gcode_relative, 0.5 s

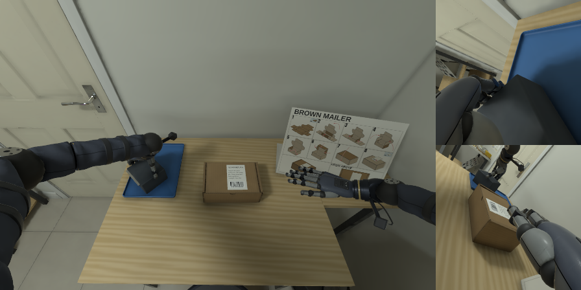R 432 -323 113, 17 37 -92, 39 83 40, 30, tips 56 104 75, 27 143 97, 4 154 102, -17 142 101, -40 123 86. L 579 302 72, -19 7 -98, -65 -75 7, 96, tips 12 22 119, 22 -112 122, 5 -109 125, -13 -109 121, -28 -101 104. Base. Head 0 48. Camera 128 0 716, 67 0 -74, 0 -100 0

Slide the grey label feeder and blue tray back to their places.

T1 G91 G1 X-21.7 Y95.7 Z-4.7 A-2.5 B2.0 C-5.2 S29.7
T2 M100 (thumb) 1.0 0.0 -0.4
T2 M100 (index) -1.4 0.5 -0.3
